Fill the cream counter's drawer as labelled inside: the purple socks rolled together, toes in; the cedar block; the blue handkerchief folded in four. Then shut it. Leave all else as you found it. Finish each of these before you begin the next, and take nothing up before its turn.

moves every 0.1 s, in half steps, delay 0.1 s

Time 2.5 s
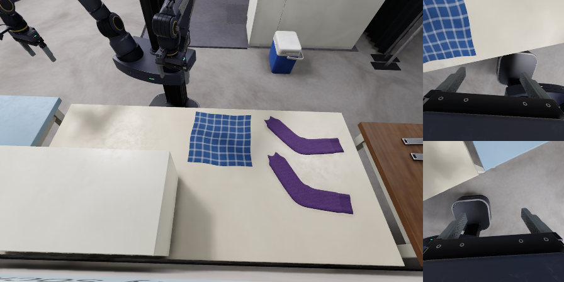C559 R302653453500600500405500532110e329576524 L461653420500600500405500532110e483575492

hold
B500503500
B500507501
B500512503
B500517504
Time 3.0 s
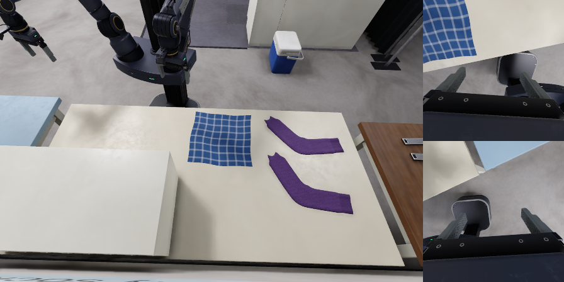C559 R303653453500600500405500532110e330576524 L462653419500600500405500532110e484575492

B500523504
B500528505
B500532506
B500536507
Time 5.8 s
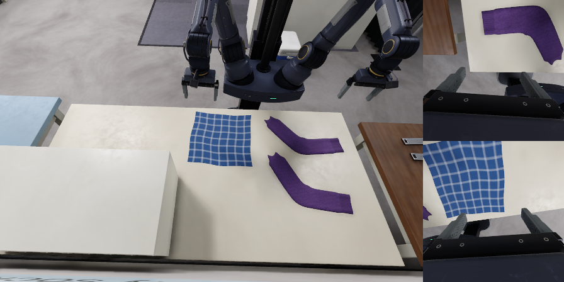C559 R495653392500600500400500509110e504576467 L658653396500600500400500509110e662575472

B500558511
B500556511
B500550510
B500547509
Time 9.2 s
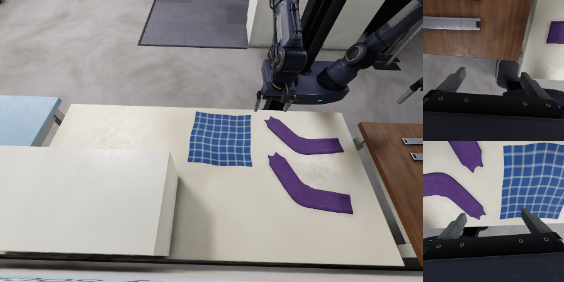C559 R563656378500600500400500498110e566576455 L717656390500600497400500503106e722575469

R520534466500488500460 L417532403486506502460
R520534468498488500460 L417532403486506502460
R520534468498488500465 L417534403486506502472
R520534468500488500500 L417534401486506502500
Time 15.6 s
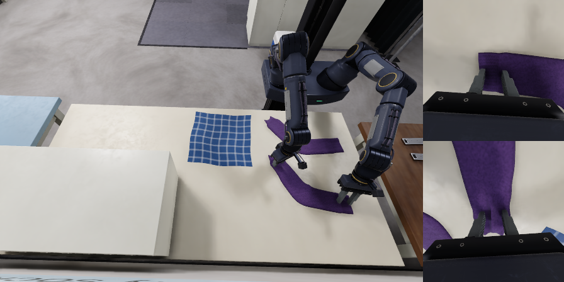C559 R581708344500600500411500454032e573604408 L642707299493591458401500517032e679630391

R500502502500500502490 L502506502500500500490
R502502502500500500490 L502506502502500500490
R500504502500500500493 L502506502502500500494
R500502502500500500494 L502504504500500500494
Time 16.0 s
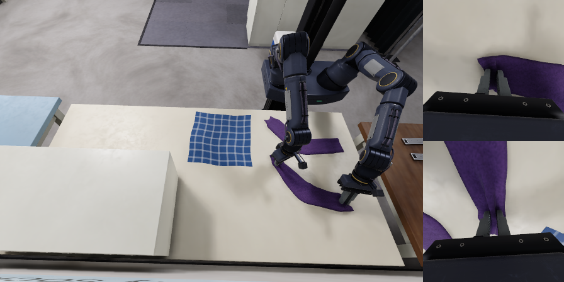C559 R581708344500600500411500454013e573604408 L642707299493591458401500517013e679630391

L500506504
R500504502500500500495
hold
hold
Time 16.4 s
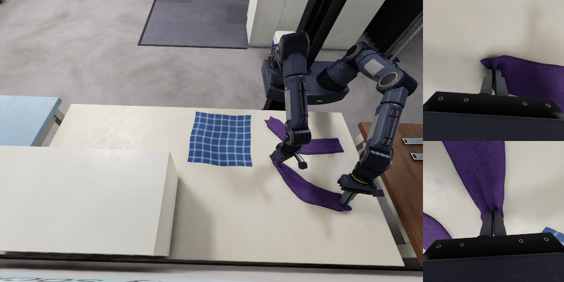C559 R581708344500600500411500454003e573604408 L642707299493590458401500517005e679630391

R500502502
hold
hold
R500504502
hold
hold
R500502502
hold
hold
R500504502
hold
hold
hold
R500502502
hold
hold
R500504502
hold
hold
hold
R500502502
hold
L500506502
R500504502
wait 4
R500502502
hold
R500504502
hold
hold
hold
R500502502
hold
R500504502
L500504504
hold
hold
R502476508 L500478510
R506448514 L498450520
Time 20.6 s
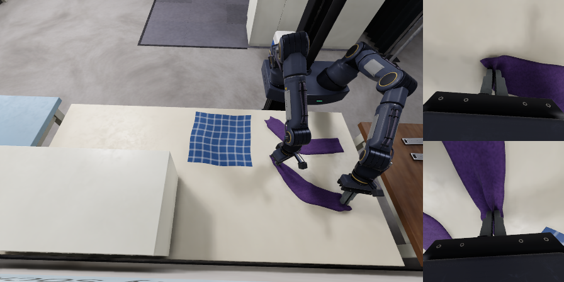C559 R581707344500600500411500454003e573604408 L642707299493591458401500517005e679630391

R508424524 L498424534502500500500
R508422536500498500500 L503422550506498500495
R507446558500492500500 L509446576514494500500
R505476576500490500500 L513478598520490498500
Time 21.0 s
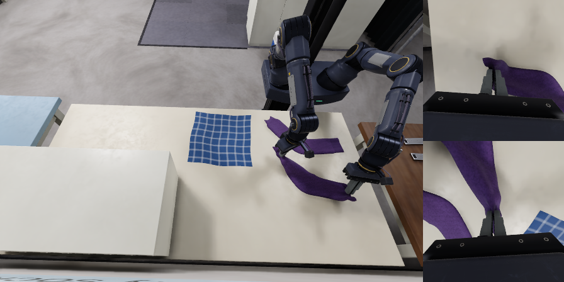C559 R582693350500600499412500453003e573595416 L642692308493592461401499515004e681617396

R503494586500488500500 L515496610524488498500
R501500588502486500500 L518504612526488500500
R501502588502486500500 L516506614526488500500
R501502588500488500500 L516506614528486498500
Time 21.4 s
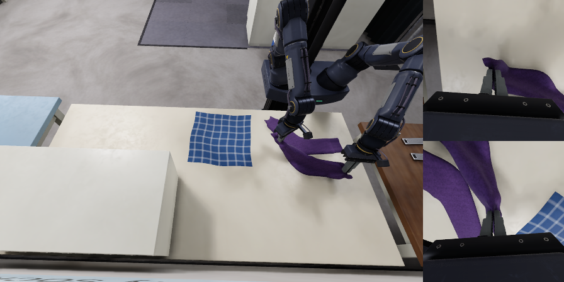C559 R583692368500600500417500445003e570586428 L645691331497597477400498507004e686603404

R501502588500488502500 L516506612528486498500
R501506586502488502500 L515508610526488500500
R503516574502490500500 L513518596520490500500
R503526560500494500500 L511528576514494500500e514492508
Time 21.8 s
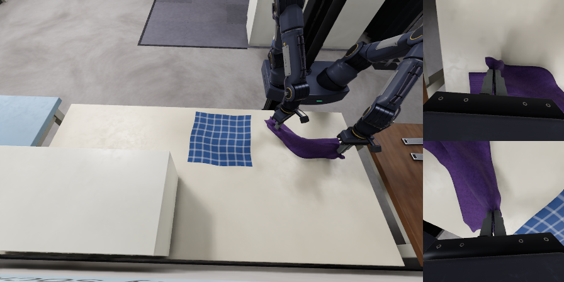C559 R583693386500600500422500438003e568580440 L649693355499600495400499497003e689595411

R503538548500496500500 L509540554508496500500e508502498
R507546538 L509546540504498500500e500506492
R506548530 L506548532e496510490
R506540524 L506542526
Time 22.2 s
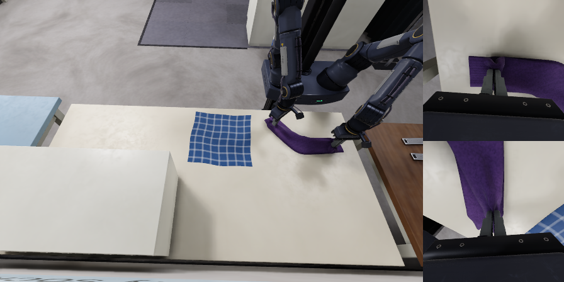C559 R584702396500600500423500436003e567580441 L650702366500600501400500495003e691594412

R504522516 L504524514
hold
R500500502
hold
hold
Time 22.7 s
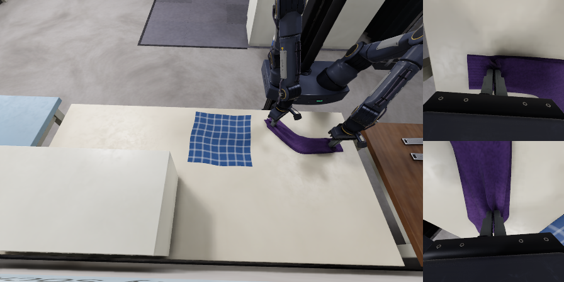C559 R584706399500600500423500436003e568581437 L651706368499600500400499495003e691595411

hold
R500498502500500500540 L508504504502500500535
R500498502500500500540 L514504504
R502498500500500500540 L516502504
R502500500500498500540 L516502502
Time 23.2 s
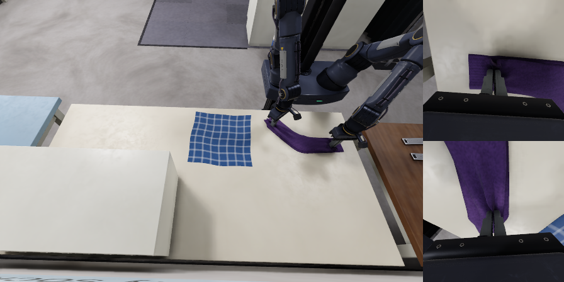C559 R584706399500600500423500436003e568581438 L652706368499600501400499495003e691595411

R502500502500498500536 L516502502
R500496502 L514496502
R500480502 L510482502
R500466500500504500514 L504466502500500498527
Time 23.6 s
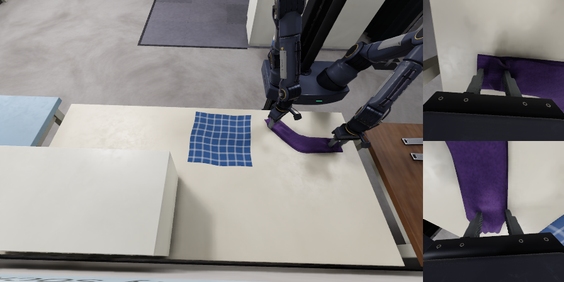C559 R584706399500600500424500435044e568581438 L655706368499600501400499495038e693594411

R502466500500522500500 L498452502
R504472498500546500500 L494446500
R506484496500568500500 L494448500
R506494496500584500500 L492452502
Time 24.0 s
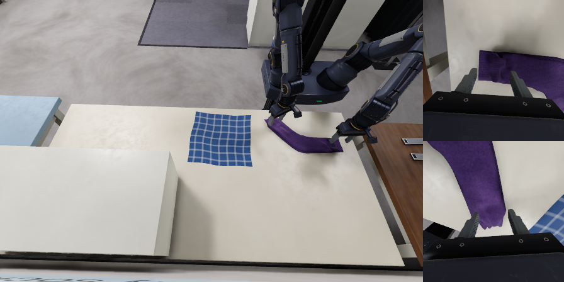C559 R585699398500600500411500455058e568579443 L655696368500600501400500495065e695591415

R506500496500592500500 L490452502
R506500494500594500500 L490452502
R506500494500592500500 L492454500
R508500494500594500500 L492452500
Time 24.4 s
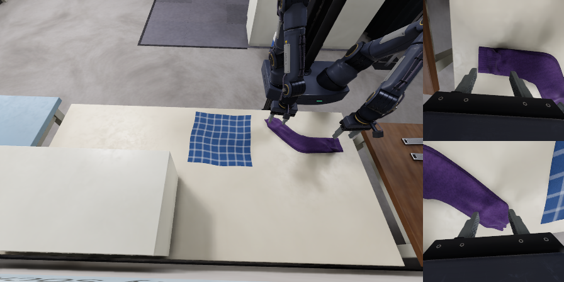C559 R586699396500600500403500523058e572578442 L653686368500600501400500495065e695587419

R506500496500588500500 L492456502
R506500496500578500500 L494460502
R504498498498546500500 L496476502
R502498500498518500500
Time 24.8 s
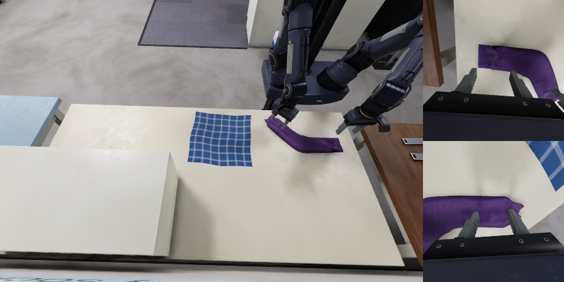C559 R587699395500600500433500574058e577578441 L651677368500600501400500495065e696585423

hold
hold
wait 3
L500500500
hold
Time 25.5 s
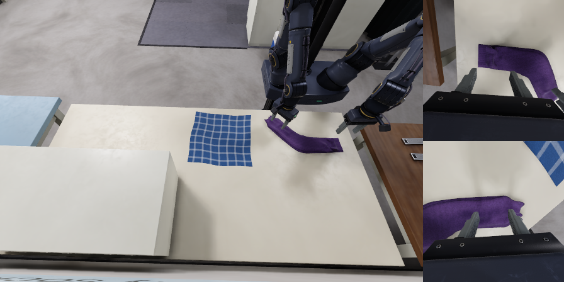C559 R587699395500600500435501576058e578577441 L651677368500600501400500495065e696585423

L500500502
hold
hold
R504510516
R508522528
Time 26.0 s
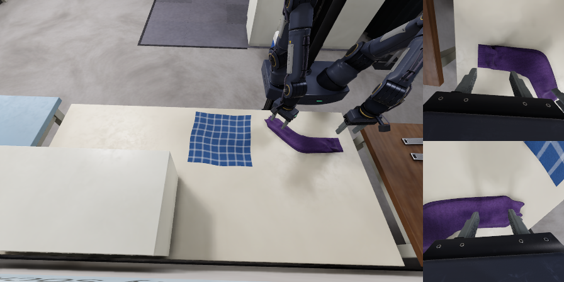C559 R587699395500600500435501576058e578577441 L651677368500600501400500495065e696585423

R508526528
R504526518
R502526510
R500524504
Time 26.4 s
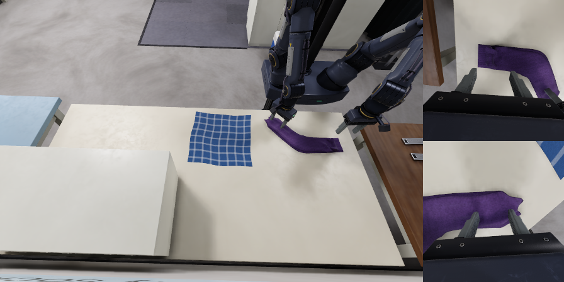C559 R588705400500600500435500576058e579578438 L651677368500600501400500495065e696585423

R500514502
hold
R500506502500500500490
R500504502500500500490
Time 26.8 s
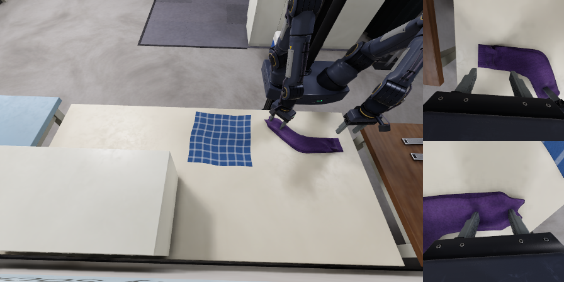C559 R588707400500600500435501576058e580579436 L651677368500600501400500495065e696585423

R500504502500500500490
hold
R500504502500500500490
R500504502500500500490
R500504502500500502490
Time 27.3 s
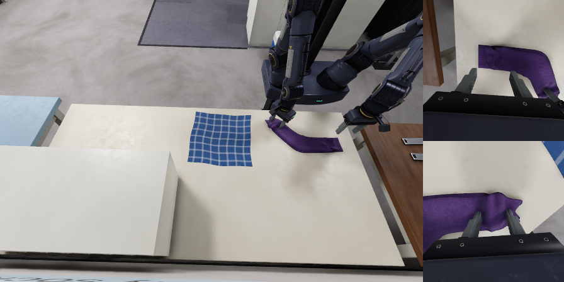C559 R588707400500600500435501576048e580579436 L651677368500600501400500495065e696585422

hold
hold
R500504504502500500490
R500504504502500500490
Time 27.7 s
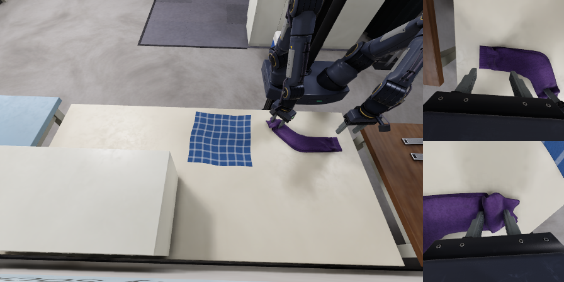C559 R588707400500600500435500576038e581579436 L651677368500600501400500495065e696585423

R500504504500500500490
hold
R500504502500500500490
R500504502502500500490
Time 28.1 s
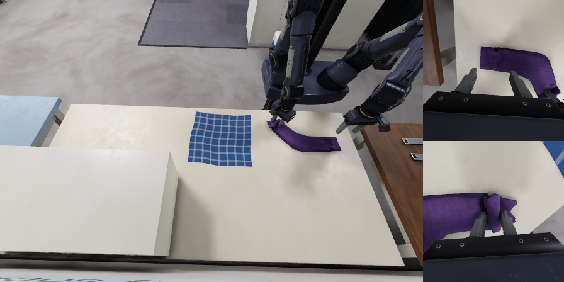C559 R588707400500600499435500576029e581579436 L651677368500600501400500495065e696585423

R500504502502500500490
R500504502500500500490
R500504504500500500490
R500504504500500500490
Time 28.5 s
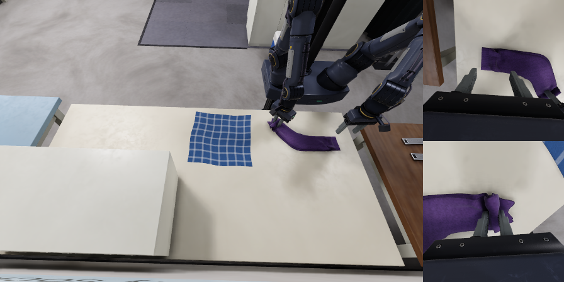C559 R588707400500600500435500576019e580579436 L651677368500600501400500495065e696585423

hold
R498504502500500500495
R498504502500500500495
hold
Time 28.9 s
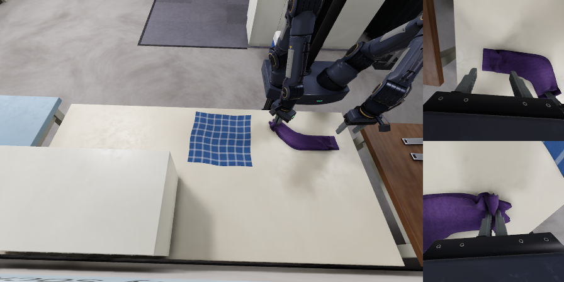C559 R588707400501600500435501576006e580579436 L651677368500600501400500495065e696585423

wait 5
L500500502500500502500
L494504506502496504500
L482512514506490508500
L470522524512482516500e510512484
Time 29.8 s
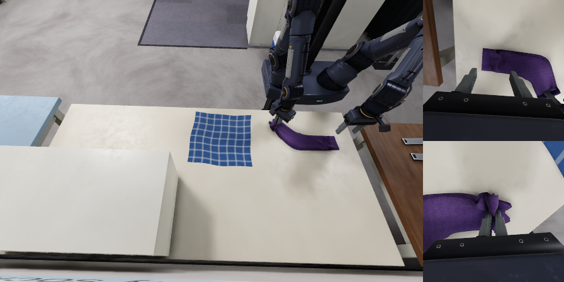C559 R588707400501600500435501576006e580579436 L650677368499600502400499494065e696585422

L460528533518474522500e516518478
L449532541524466526500e518522472
L437530547530456530500e520526470
L429526551538446533500e526532466
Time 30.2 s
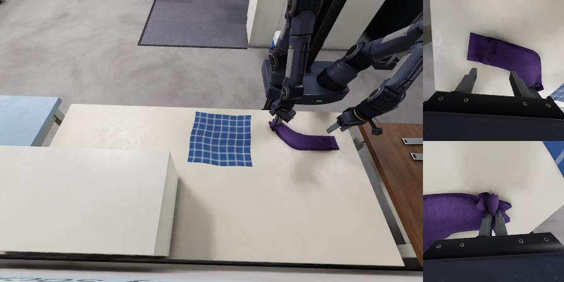C559 R588707400501600500435501576006e580579436 L642683375483598513404487474065e698589418

R500504502 L423516551546440535500e532538464
L417506549556432535500e537546459
L419490541564426535500e543550461
L422476529574422533500e550554463
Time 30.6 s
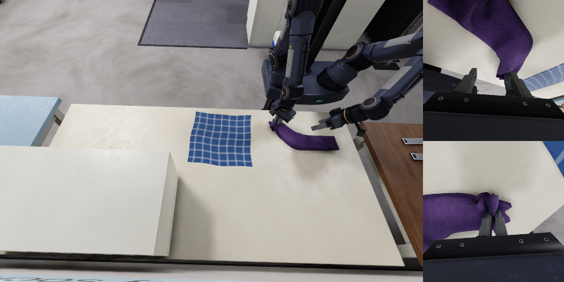C559 R588707400501600500436501576006e580579436 L625687385450582529431483430065e704596410

L430462515584418531500e556562465
L442452497594418529500e562566471
L458446481602418529500e568570477
L476444466610422527500e572574483
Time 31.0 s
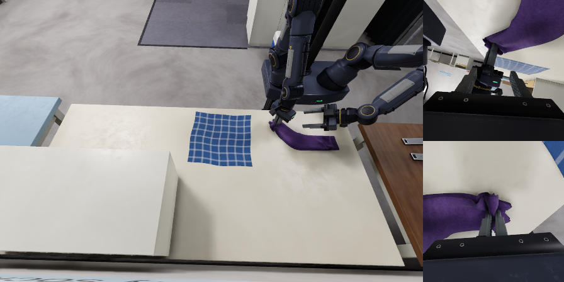C559 R588707400501600500436501576006e580579436 L609680389416547528484528405065e716609403

L493444456618426526500e574578491
L509450448620434526500e574578499
L525460448618444526500e572578507
L537466449620450528500e574580515
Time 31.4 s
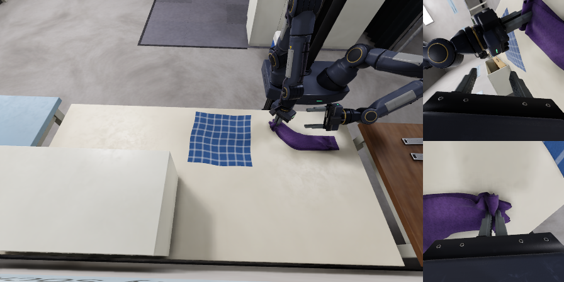C559 R588707400501600500436501576006e580579436 L607669380401515502513591461065e730624401

L543474457616458530500e568574521
L548480467610466531500e558568525
L548484477600474531500e554566529
L548486483594478531500e548564531
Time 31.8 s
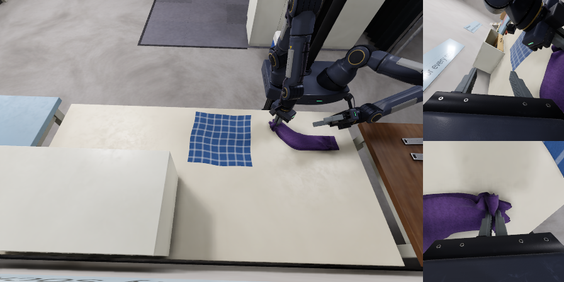C559 R588707400501600500435501576006e580579436 L616663370403503477492587548065e745639406

L542486491582484529500e544554533
L538488499572490527500e534548532
L534488504562494523500e530540530
L528488506552496521500e522534526
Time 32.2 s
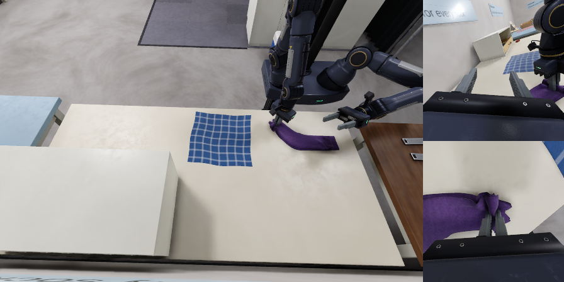C559 R588707400500600500436501576006e580579436 L626661367406501466469537588065e755651413

L520490508538498515500e516526522
L514492508528498512500e514522514
L508494506516500508500
hold
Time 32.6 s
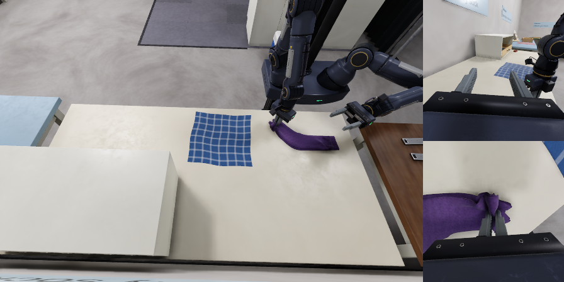C559 R588707400500600500436500576006e580579435 L631658368407500464464503593065e759657418

hold
hold
hold
hold
L496498502
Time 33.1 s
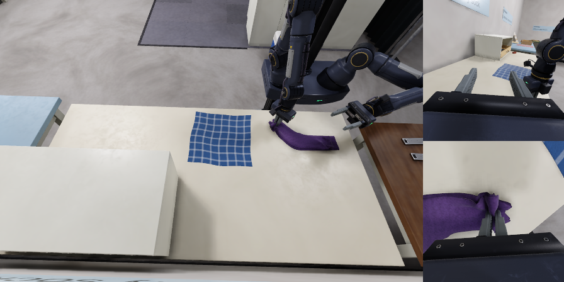C559 R588707400500600500436500576006e580579435 L632658369407500464464500593065e759660418

hold
hold
hold
R500474502
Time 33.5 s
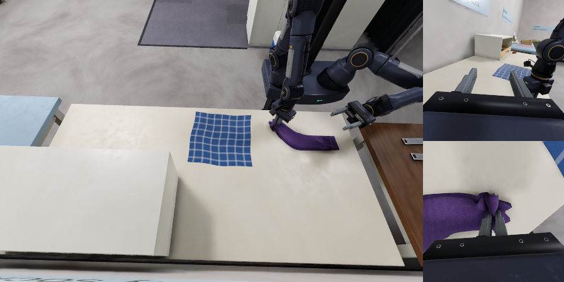C559 R588707400500600500436500576006e580579435 L631658369407500464464500593065e759658418

R500442500
R502416496
R506404490500502502500
R520402472502508502500
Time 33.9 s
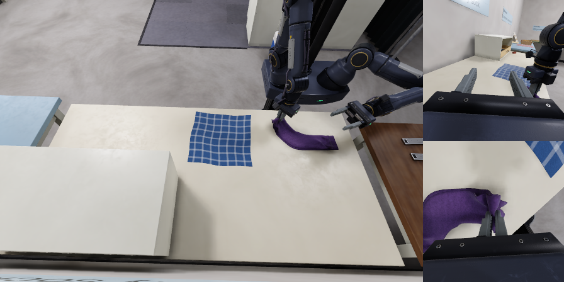C559 R589694399500600499436501576006e577575446 L631658369407500464464500593065e759658418

R533410452502514500500
R545422433500518500500 L500500500
R553430421500520500500
R559432417500520500500
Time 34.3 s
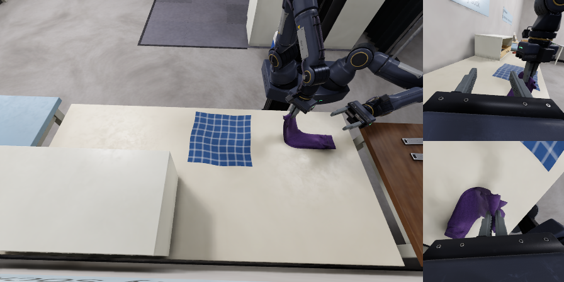C559 R597675387500600500444500583006e577574452 L631658369407500464464500593065e759658418

R559434417500520500500
R559434419500520500500
R559438427500520500500
R563454453500514500500
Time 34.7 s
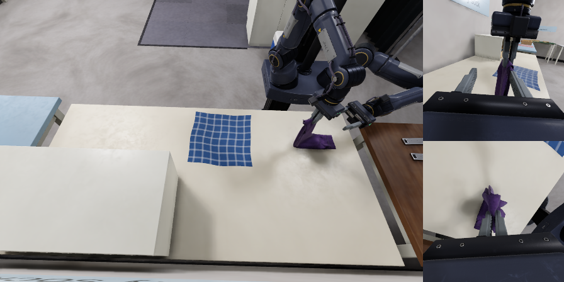C559 R609661369499600501458499591006e587576441 L632658368407500464464500593065e759658418

R566470481498510500500
R566484505
R564492519
R560498523
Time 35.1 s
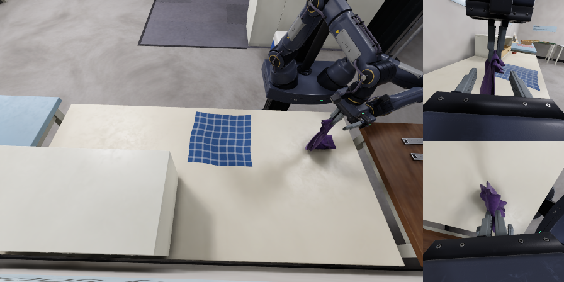C559 R624655366499600500463500593006e596577437 L632658369407500464464500593065e759658418

R548500521 L498500502500498500460
R528500514 L498500502500498500460
L498498502500500500460
L498500502500500500460
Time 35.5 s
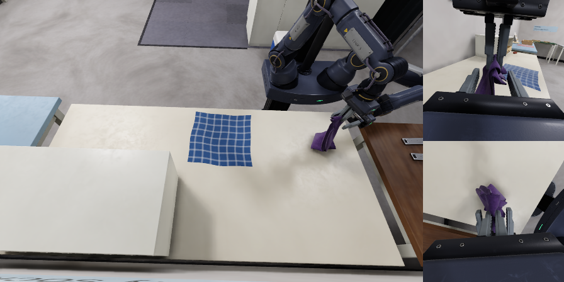C559 R633655369499600500463500593006e600577438 L632658369407500464464500593048e759654418

L498500502500500500460
hold
hold
hold
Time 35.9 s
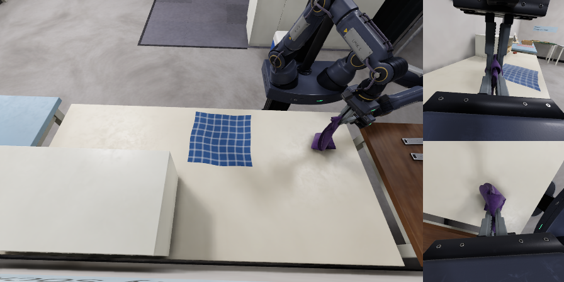C559 R633655369499600500463499593006e600577438 L632658368407500464464500593006e759656418

hold
hold
hold
hold
hold
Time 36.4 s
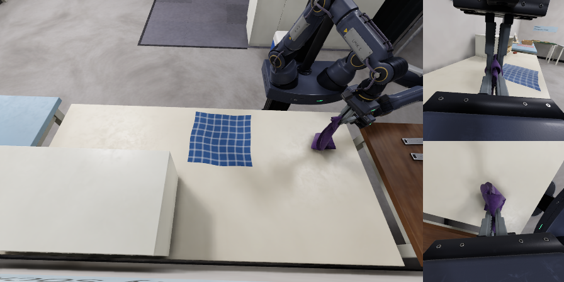C559 R633655369499600500463499593006e600577438 L632658368407500464464500593006e759655418

hold
R496500502
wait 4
R498500502500500500524
hold
hold
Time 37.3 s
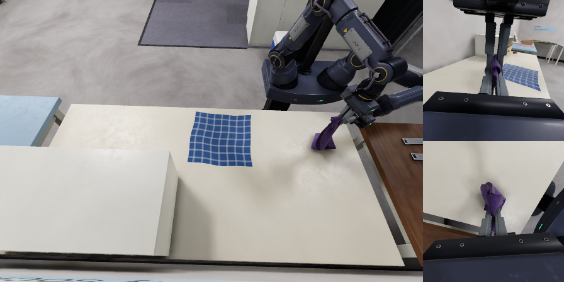C559 R632655369500600500463500593006e600577438 L631658368407500464464500593006e759655418

hold
R498500502
hold
R498496502
R498478502 L498498502
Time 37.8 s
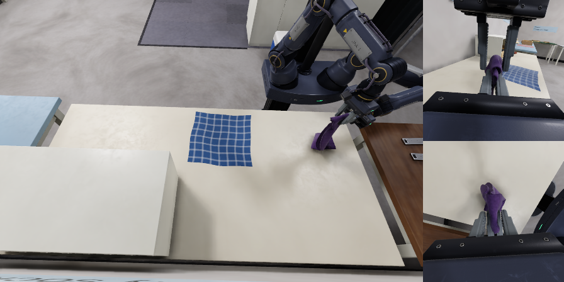C559 R632655369499600500463499593030e600577438 L632658368407500464464500593006e759656418

R498460502500500500540
R490448498500498500540
R482450492500494500540 L498498502494500496500
R474464488500492500540 L498498502458500483500
